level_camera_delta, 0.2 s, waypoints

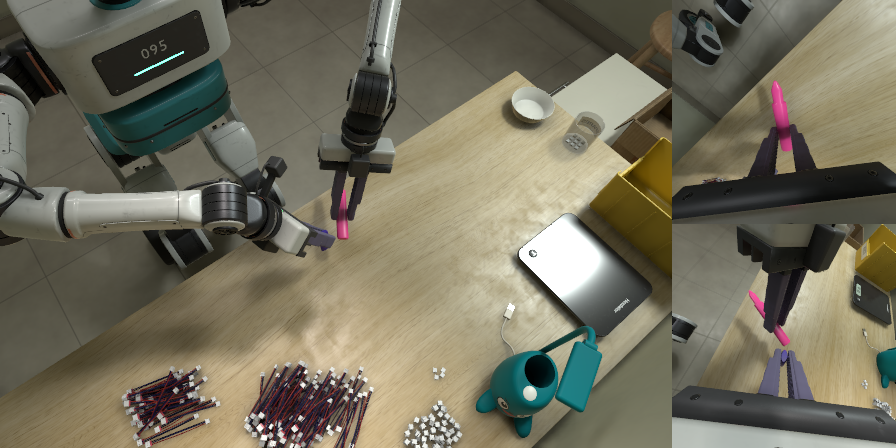R -12 795 378, 53 82 21, 70 -28 -66, 12. L 25 820 446, -14 93 -33, 98 17 6, 22. Camera 885, 1 89 46, 100 -1 0

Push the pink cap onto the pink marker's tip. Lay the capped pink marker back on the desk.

R498485521488491493488 L512490495502483509478
